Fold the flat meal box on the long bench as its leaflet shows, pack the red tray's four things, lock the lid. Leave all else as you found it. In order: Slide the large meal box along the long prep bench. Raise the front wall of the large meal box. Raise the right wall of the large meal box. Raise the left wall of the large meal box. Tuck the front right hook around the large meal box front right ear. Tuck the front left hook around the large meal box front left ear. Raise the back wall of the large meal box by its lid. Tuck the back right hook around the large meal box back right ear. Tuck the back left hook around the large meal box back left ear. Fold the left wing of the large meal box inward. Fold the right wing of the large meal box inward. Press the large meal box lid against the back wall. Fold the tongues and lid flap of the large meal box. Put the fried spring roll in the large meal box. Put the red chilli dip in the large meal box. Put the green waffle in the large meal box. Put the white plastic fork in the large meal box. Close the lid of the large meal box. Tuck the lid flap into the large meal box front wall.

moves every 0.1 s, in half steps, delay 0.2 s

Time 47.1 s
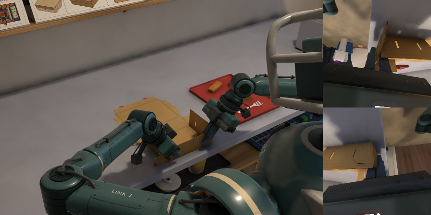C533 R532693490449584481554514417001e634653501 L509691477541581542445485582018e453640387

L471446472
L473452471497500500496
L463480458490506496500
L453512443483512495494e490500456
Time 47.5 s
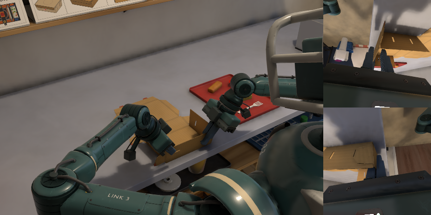C533 R532693490449584481554514417001e635653501 L504681472541581542445485582016e451636379

L450540440480512495500
L457556452482512496494
L477570478489508497500
L493568502496502499500
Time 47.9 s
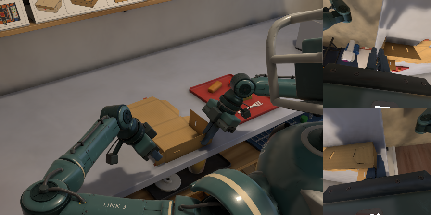C533 R532693490449584481554514417001e635653501 L495685460547583529451498587001e449639371

L502542507
hold
hold
L500500500
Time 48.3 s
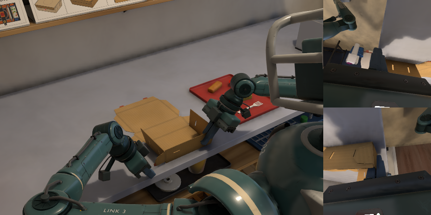C533 R532693490449584481554514417001e635653501 L493697459549584525453501588000e450643373

L499502504
L497504520501508499500
L496504535501514499500
L499502535500510500500
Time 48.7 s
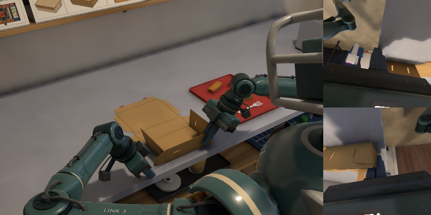C533 R532693490449584481554514417001e634653501 L493697461549584524455501589000e450643375

L505496527
L506494523
L504496518e504490518
L507496513501502499500e503492511
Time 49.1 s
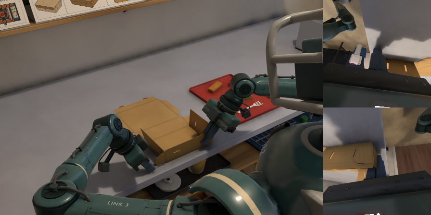C533 R532693491449584481554514417001e635653501 L492697467550584522459501591000e452644382

L509496508501506499500
L513498504501516499500
L516500498501528499500
L518500493500536500500
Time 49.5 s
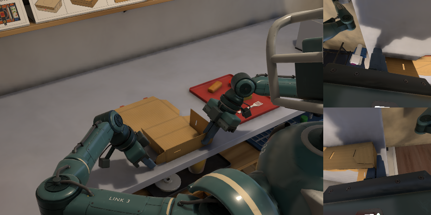C533 R532693490449584481554514417001e635652501 L494696469552583519464501593000e453643385

L520500491500538500500
L520500494501530499500
L517500497501522499500
L511500500
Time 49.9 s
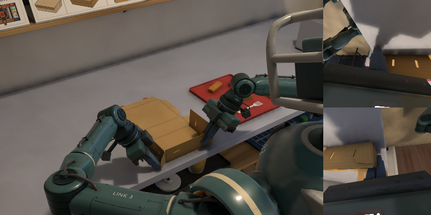C533 R532693490449584481554514417001e635653501 L498696468555583505490501599000e455645391

L500500500
L479502493500490500500
L463502486499482501500
L474504475499476501500e480492449
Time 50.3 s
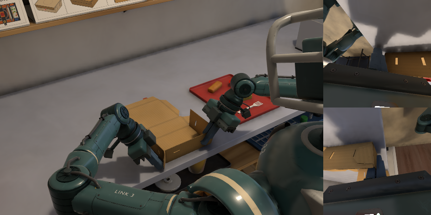C533 R532693490449584481554514417001e635653501 L497696467555583504492500600000e455645391

L497502466500474500500e478490439
L519502463500476500500
L532502467500480500500
L522504480
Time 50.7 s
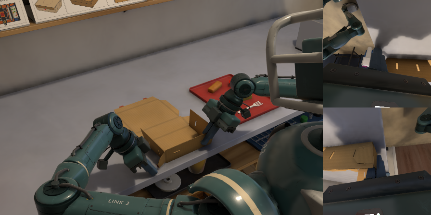C533 R532693490449584481554514417001e635653501 L496697460553583514473500596000e451644380

L507502493
hold
hold
L502494524500488500500
L502490547500478500500
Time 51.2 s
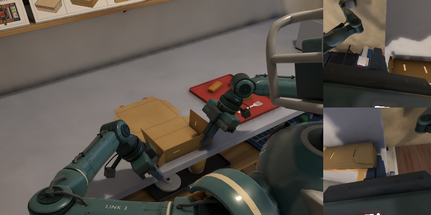C533 R532693490449584481554514417001e635653501 L499697458552583517469500595000e450644377

L491490550500478500500
L481492543500480500500
L486492543500488500500
L498492542e510492532
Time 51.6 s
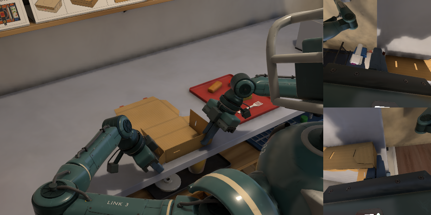C533 R532693490449584481554514417001e635653501 L497696466550584524456501590000e452643382

L505492535
L507494524
L509498517
L507498513
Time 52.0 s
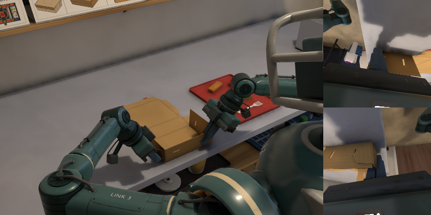C533 R531692490448584481554515417001e635652501 L497694474549584525453501588000e454642388

hold
hold
hold
L482490496498496493500
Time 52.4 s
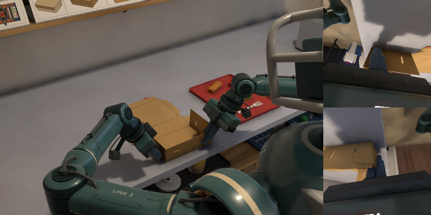C533 R532692491448584481554515417001e635652501 L498694476548584525453501588000e454642390

L462482493494490486510
R500502497507500504500 L449478506491480472509
R503502497516500510500 L448472525488470461513
R503502497521500512500 L445468533487466453500
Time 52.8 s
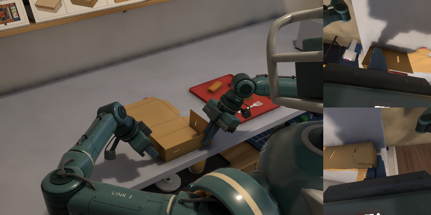C533 R531693490448584482554515417001e636653501 L492691476553580526448507585004e453643387

R503502497521500512500 L447468535485466452505
R503502497521500512500 L450474535487466453500e509514517
R503502497521498512500 L457476539487464453505
R504502496521498512500 L462482544487464453500
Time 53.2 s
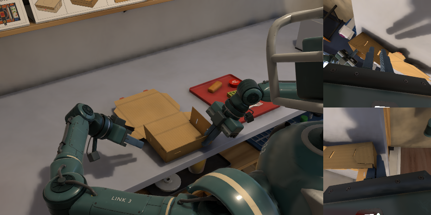C533 R532693490440580495551533421001e641654499 L480684483571561535436535568017e455647390

R503502494519500512500 L469488548487464453505e522540527
R500502497511500508500 L474492550487464453500e526550528
L478494551487466453504e530548529
L478496554487466453500e533540529
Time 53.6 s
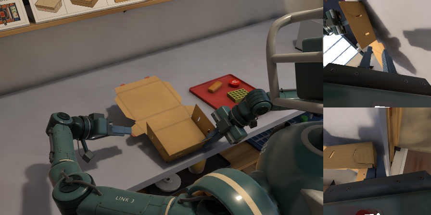C533 R533693489432573505547549427001e645655498 L472681492577538551438564545027e460655396

L479496555487464453505e530534524
L479496553485464452500e527532518
L481498548487466456500e521530512
L488500530491480475500
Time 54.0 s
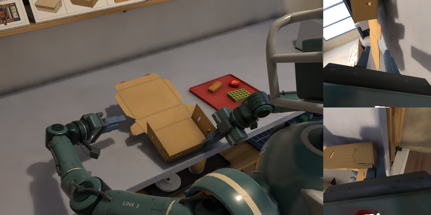C533 R533693489432573506547550427001e644655498 L467680504571516569457587524036e466663402

L496498510
hold
hold
L523504520
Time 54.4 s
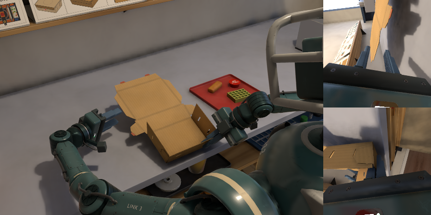C533 R533693489432573506547550427001e644655498 L465679509564509576470594515036e468665403

L547508538
R501500501 L557510545499500501500
L553506538501500504496
R500502500501500499500 L541480512520510514500
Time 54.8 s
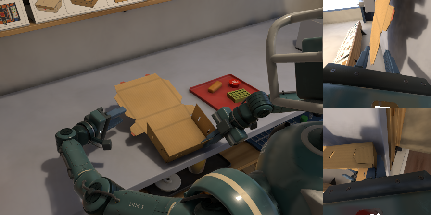C533 R533693489432573506547550427001e645655498 L471681514564509576469594515036e472666408

L530458484539522526496
R500502500497500497500 L525462471544528535500
R499502501493500493500 L524478473542530540496
R499502504489500492500 L524490473537530545500
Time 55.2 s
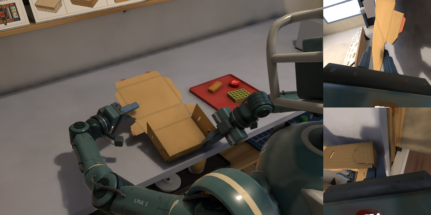C533 R533693489432573506547550427001e644655498 L479675516571505570459584535029e473665410

R499502504487500490500 L522498471532532548496
R497500503486500489500 L519506474527530549500
R497502503484500487500 L518512479523526548497e487476499
R497502503484500487500e482486510 L517516480519522546500
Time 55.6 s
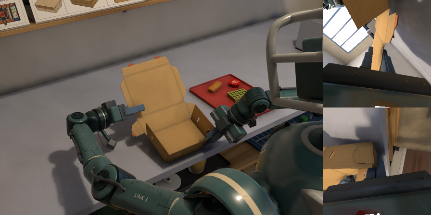C533 R532693489436577499550541423001e642654499 L485674510582517554446553565021e474659413

R499502501486500489500 L514516480518518545497
R500502503487502490500 L511516486517514539500
R500502503487502490500 L508516489515510534500
R497502503489500492500 L507516490512506528500
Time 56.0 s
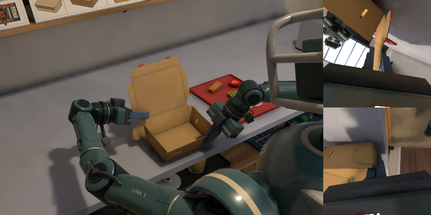C533 R532693490442581490553528420001e639652500 L488677505580539545444523580015e469657410

R497502500491498492500 L507512493510504524497
R497502500493498493500 L506510494507504518500
R499502501496500496500 L501506496504502513500
L500504497503500506500
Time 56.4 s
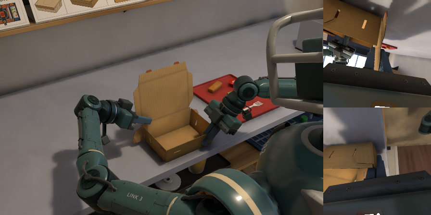C533 R532693490447583483554518418001e636652501 L490680504573551545445504584012e466657406

L500502500501500501488
L500500500
hold
hold
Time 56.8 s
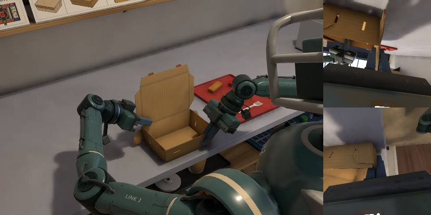C533 R532693490447583482554516417001e636652501 L490681503571553546446501584001e466658405

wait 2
R501500501500500500515 L500502500
R506492503500500500517 L500504500
R518470507
R530448512500500500519
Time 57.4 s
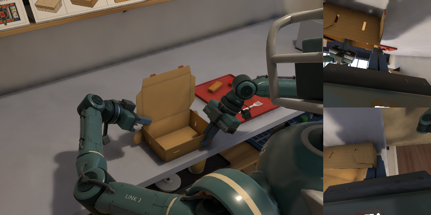C533 R532693490447583482554516417001e636652501 L490681503571553546445501584001e466658405

R536436518
R534446517500502503508
R523470545494504500500
R512494576490506496496
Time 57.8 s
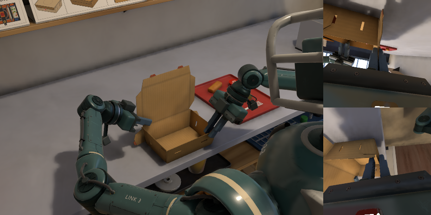C533 R538683493448583482554516418020e642647500 L490681503571553546445501584001e466658405

R507506593489508494500
R507506596486508495497
R507508599486508495500
R503516598489506494500e453496510
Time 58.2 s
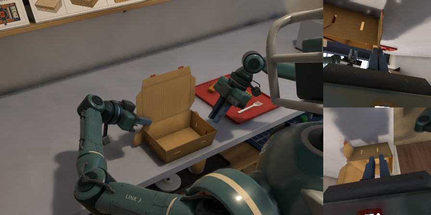C533 R541681510450584478551508414008e639647501 L490681503571553546445501584001e466658405

R487536585494504497500
R470556568499502499492
R464564554500502497500
R468556541
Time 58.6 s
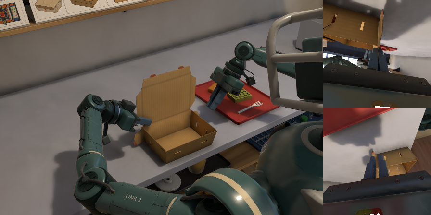C533 R539687530451583473548500412004e626648503 L490681503571553546446501584001e466658405

R482534521
R493512507
R499502501
hold
